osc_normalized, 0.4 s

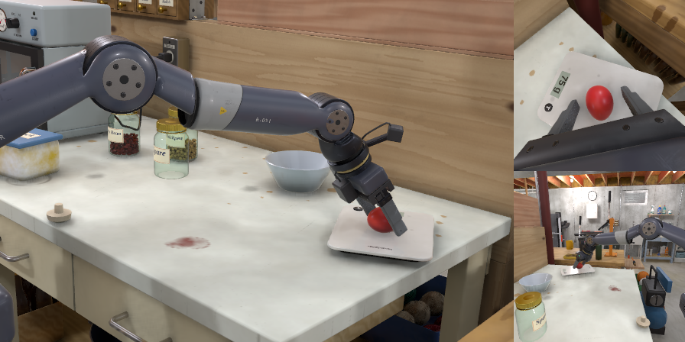R 291 769 43, 16 54 -82, 96 -29 0, 80. Camera 1008 -115 455, -74 61 -29, 63 78 4

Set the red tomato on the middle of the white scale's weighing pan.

[-0.048, -0.155, 0.343, 0.000, 0.000, 0.000, -0.67]
